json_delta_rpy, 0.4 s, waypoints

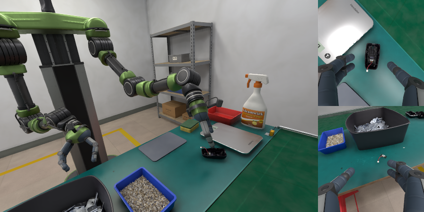R 557 -82 54, 80 -21 -56, -26 -97 0, 74, tips 0 -46 146, 12 45 147, -12 45 147. L 811 334 87, 25 23 -94, 66 -75 0, 74, tips 0 46 145, 12 -45 146, -12 -45 146. Camera 1085 -80 390, -77 55 -33, 60 79 -9

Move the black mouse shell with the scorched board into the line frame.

{"right": {"position": {"x": 0.0, "y": 0.0, "z": -0.6}, "thumb": {"thumb_x": 0.0, "thumb_y": -0.3, "thumb_z": 0.0}, "index": {"index_x": 0.0, "index_y": 0.4, "index_z": -0.8}, "middle": {"middle_x": 0.0, "middle_y": 0.4, "middle_z": -0.8}}, "left": {"position": {"x": 16.5, "y": 12.8, "z": -54.1}, "rotation": {"roll": -0.1, "pitch": -0.7, "yaw": 0.0}, "grip": 0.50, "thumb": {"thumb_x": 0.0, "thumb_y": -8.5, "thumb_z": -0.5}, "index": {"index_x": 0.0, "index_y": 7.1, "index_z": -0.5}, "middle": {"middle_x": 0.0, "middle_y": 7.1, "middle_z": -0.5}}}
